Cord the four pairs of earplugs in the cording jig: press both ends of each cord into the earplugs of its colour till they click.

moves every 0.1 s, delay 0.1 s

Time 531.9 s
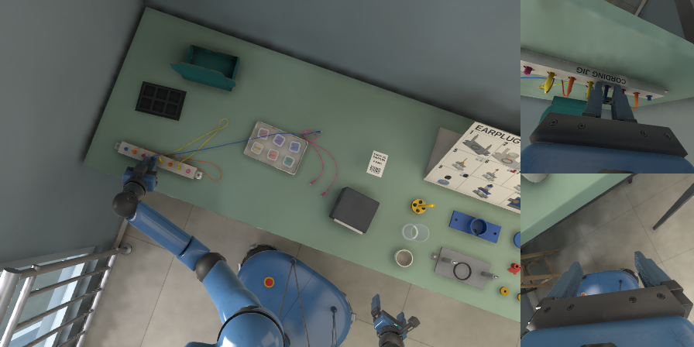C584 R611868177522587544581510441094e563819080 L411850299511576564401500517020e465826213

L500499500
L500497499
L500494497500500501503
L500488496
L503481497501502501500
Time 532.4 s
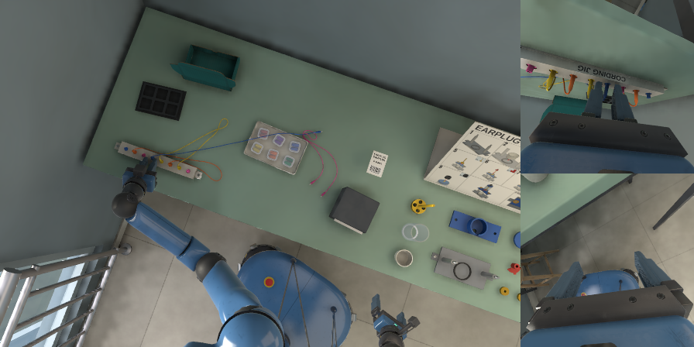C584 R611868177522587544580510441094e563819080 L411848298511576564401499517020e465826213

L510473501501506503500
L518470506501510506500
L529471511502516510500
L539474514503522514505
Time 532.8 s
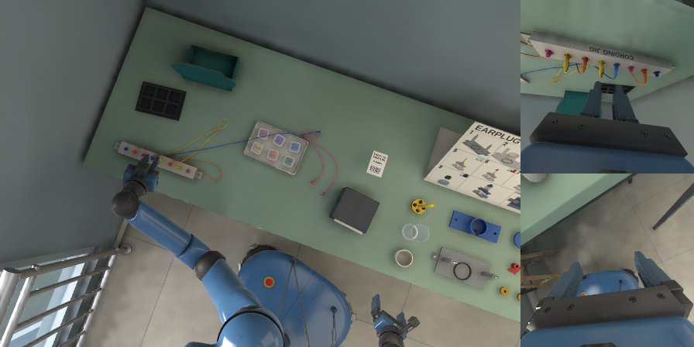C584 R611868177522587544580510441094e563819080 L415838299512575564403494525023e465825215

L546479516503525516500
L549485516503527517500
L550491517504528518500
L550496517504528519505
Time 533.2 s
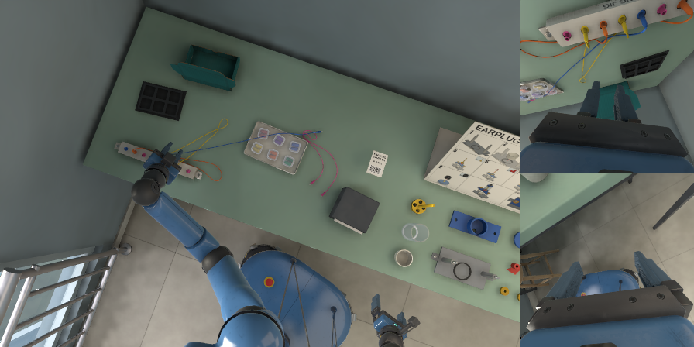C584 R611868177522587544580510441094e563819080 L438828307518576562427468561028e470826218

L551500516503529519500
L552503515503529519500
L552504514503529519500
L553504513503529519504
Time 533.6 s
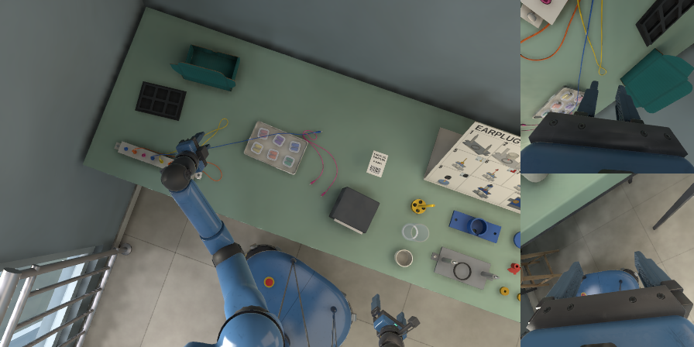C584 R611868177522587544580510441094e563819080 L461828313521579557472449581033e478827222

L553503511503528519500
L552504510503528518500
L552505509503528518500
L552506508503527518500
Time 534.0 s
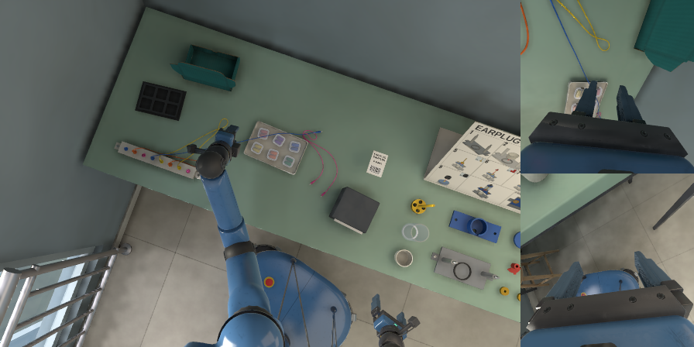C584 R611868177522587544580510441094e563819080 L484830318521583551524445580037e487827224

L552506507503527518500
L552507507503528518503
L552507506504528518500
L552508505504528518500
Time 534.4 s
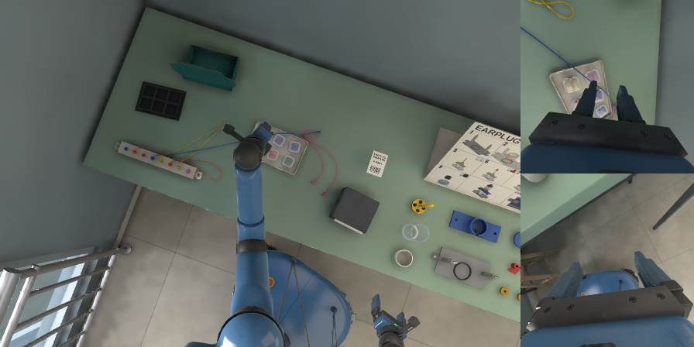C584 R611868177522587544580510441094e563819080 L507833322518586547569455557037e496827227

L552509504504528518500
L552510503505527517500
L551513502505527517500
L549516501505527517500
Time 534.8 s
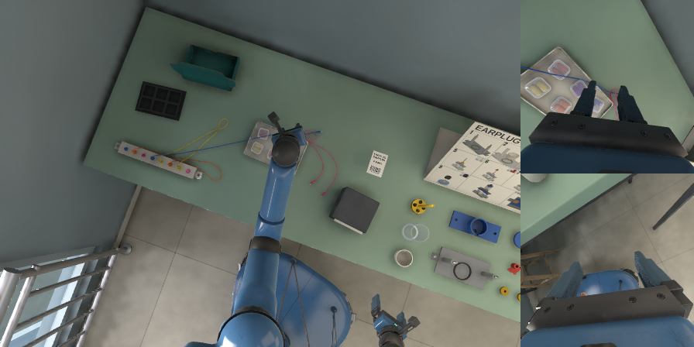C584 R611868177522587544580510441094e563819080 L531838323513588546595476519040e506826228

L544516501505524515500
L537515500504520512500
L526511499503514508500
L515507499502508505500
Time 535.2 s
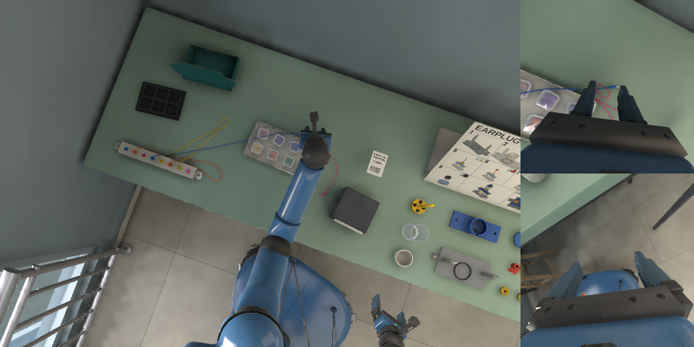C584 R611868177522587544580510441094e563819080 L549845323510587548599497484040e513825227

L507503499501504502500
hold
L499500500500500500500
L499500500
L500500500500500500473
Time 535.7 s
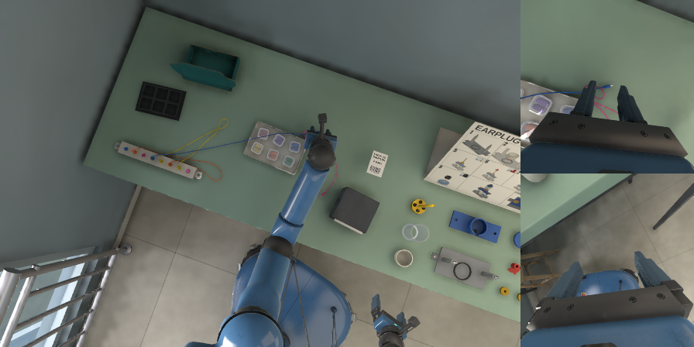C584 R611868177522587544580510441094e563819080 L551846323510587549598501479040e515825227

L500501500
L499503499
L499507499500499500500
L499510499
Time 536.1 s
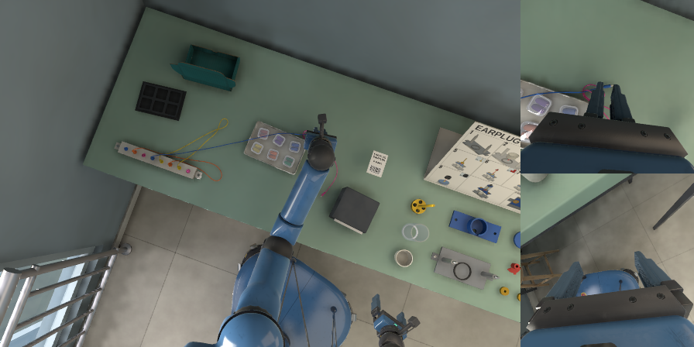C584 R611868177522587544580510441094e563819080 L551847323510587549598501479013e515825227

L499511498500499500500
L498511499
L499510499
L499509500
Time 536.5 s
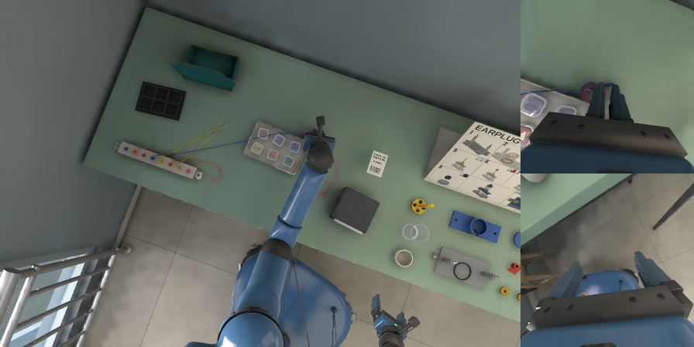C584 R611868177522587544580510441094e563819080 L551852322509587549598501480013e514826225

L500508500
L500507500500499500500
L500505499
L500503499
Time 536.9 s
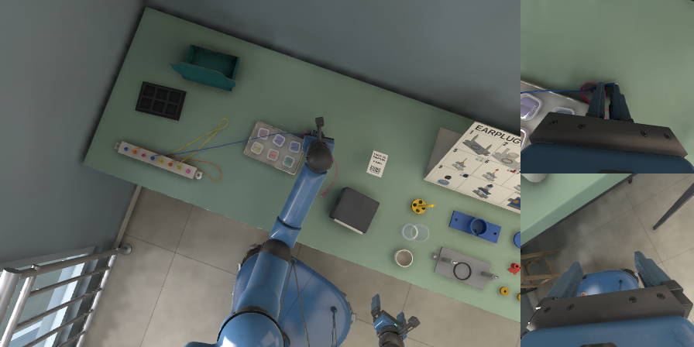C584 R611868177522587544580510441094e563819080 L551856322509587549598501481013e514827224

hold
hold
L500502500499500500487
hold
hold
